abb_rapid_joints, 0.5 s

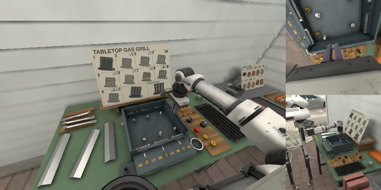R joints 103 105 -80 110 -74 94 -80, 556 -325 1026, 0 -2 -100, 100 -1 0, 10. Torso joints 637. Base. Head -19 38. Camera 252 -28 1441, 75 -25 -62, -32 -95 0
MoveAbsJ [102.8,104.9,-80.3,110.2,-73.6,94.0,-80.3], vmax, fine, tool0;
g_MoveTo 10.3;
Set_torso [636.8];
Set_base [0.0,0.0,0.0];
Set_head [-18.6,38.1];

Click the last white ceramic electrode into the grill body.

MoveAbsJ [102.4,106.1,-76.5,131.4,-69.2,89.0,-58.7], vmax, fine, tool0;
g_MoveTo 0.3;
Set_base [-0.2,0.0,0.0];
